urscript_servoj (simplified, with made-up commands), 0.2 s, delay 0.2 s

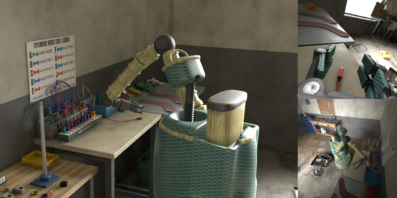R joints 152 5 11 113 -60 -98 -29, 585 -364 882, -37 -86 -35, -92 40 -1, 64. Torso joints 319. Base. Camera -654 1433 1561, 52 -81 -27, -84 -55 2
servoj([2.6482, 0.0949, 0.1847, 1.9790, -1.0461, -1.7089, -0.5018])
rq_move(109)
set_torso([0.319])
set_base([0.000, 0.000, 0.0000])

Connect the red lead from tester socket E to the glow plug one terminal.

servoj([2.5961, 0.0945, 0.1612, 1.9887, -1.0554, -1.6740, -0.4626])
rq_move(201)
set_base([0.000, 0.000, 0.0001])
